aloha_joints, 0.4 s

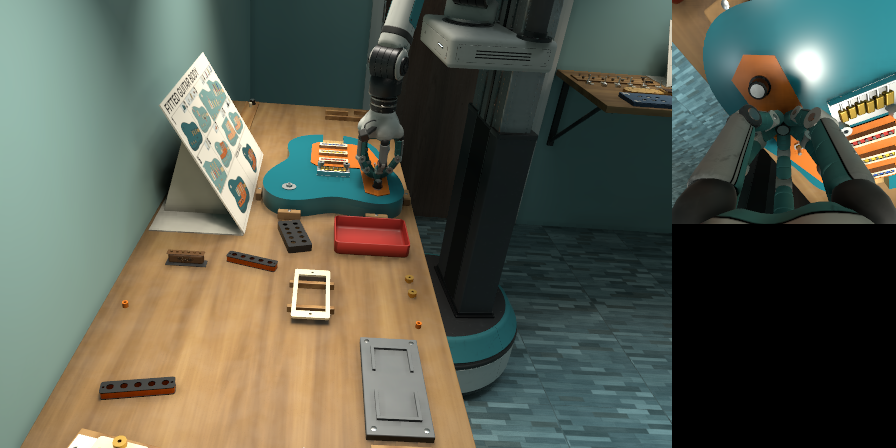R joints -55 48 103 0 29 140, 358 427 66, 0 0 -100, 8 -100 0, 13, tips 0 -14 146, 12 -4 146, 7 11 147, -9 12 146, -15 -5 146. Torso joints 830. Base. Camera 600 1634 600, -11 -87 -49, -99 9 7
[-0.959, 0.842, 1.796, 0.004, 0.501, 2.449, 0.08, 0.000, -0.014, 0.146, 0.012, -0.004, 0.146, 0.007, 0.011, 0.147, -0.009, 0.012, 0.146, -0.015, -0.005, 0.146, 0.830, 0.000, 0.000, 0.000]

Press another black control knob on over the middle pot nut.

[-0.960, 0.868, 1.782, 0.003, 0.489, 2.451, 0.00, -0.001, -0.002, 0.139, -0.002, 0.003, 0.137, -0.001, -0.005, 0.136, -0.001, -0.004, 0.135, 0.004, 0.002, 0.135, 0.830, 0.000, 0.000, 0.000]
